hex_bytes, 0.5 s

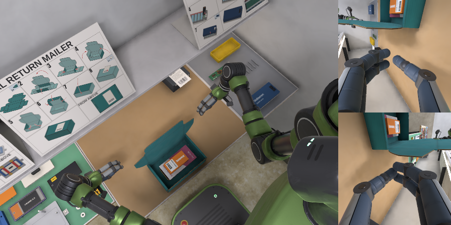R 106 1097 493, -68 47 -56, -37 -88 -29, 0, tips 0 -4 145, 12 6 146, -12 4 146. L -261 1096 235, 69 47 55, -37 88 -30, 4, tips 0 5 145, 12 -16 147, -12 -16 147. Base. Camera 2052, -4 91 41, 100 4 0

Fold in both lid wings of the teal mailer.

82E8137F58027FB7F6FF980080080080080080080080080082F7EA7F68007FB80AFFF80080080080085B80180085B8013BB7F1805
